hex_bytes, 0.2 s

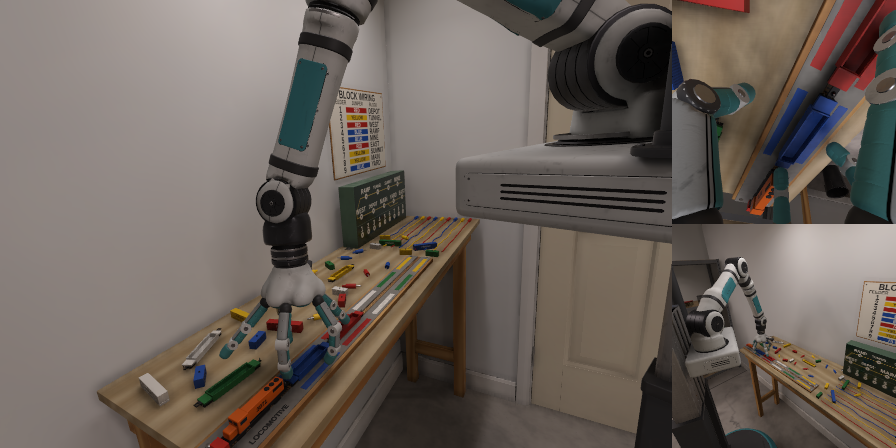R -93 336 507, -1 99 -11, 47 -10 -88, 98, tips 0 -56 147, 110 -37 131, 33 46 147, -37 44 148, -113 -36 129. Base. Camera 370, -2 24 97, 100 9 0

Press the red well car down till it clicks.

7AB7B578381B8179346888008348008107FE7F07E67DE8008337F0802800800800800800800
